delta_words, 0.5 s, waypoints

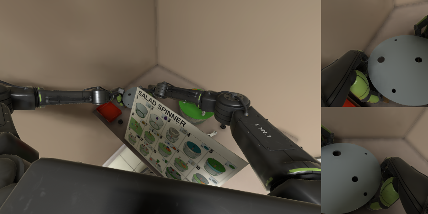R -76 602 473, -30 95 -2, -11 -2 99, 29, tips 16 16 107, 16 77 108, 6 44 74, -10 40 66, -21 40 59. L -224 602 455, 29 96 6, 11 3 -99, 30, tips 16 -16 107, 16 -77 108, 6 -43 75, -10 -40 66, -22 -39 60. Base. Head 9 56. Camera 603, 0 83 56, 100 0 0

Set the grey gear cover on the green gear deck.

R right 18 up 60 away 2 cw 4 close 1t500501499i500500500m500500500r500500500l500500500 L right 19 up 61 away 14 cw 4 close 1t500499500i500500500m500499499r500500500l501500499 B500500500
